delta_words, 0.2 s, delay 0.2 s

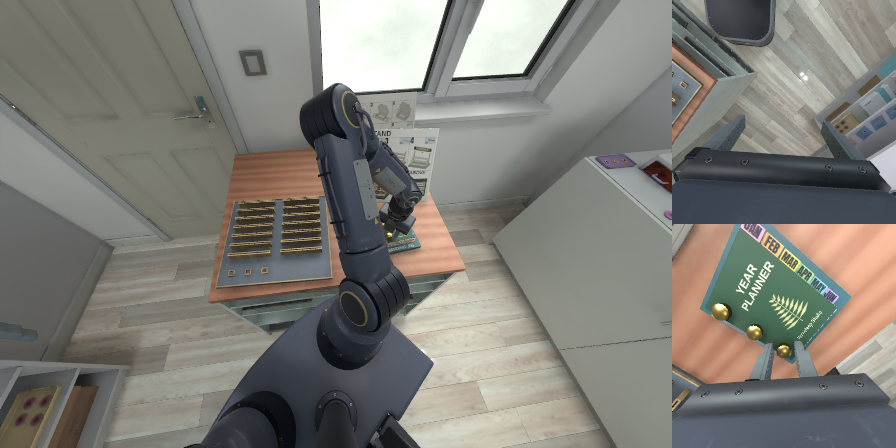R 194 686 419, 0 100 0, 81 0 -59, 30. L -607 455 17, 0 100 0, -69 0 -72, 110. Base. Head -46 56. Camera 756, 0 83 56, 100 0 0

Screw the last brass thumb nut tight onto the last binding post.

R left 1 near 1 ccw 25 L right 0 tipaway 0 B500500500 E500500
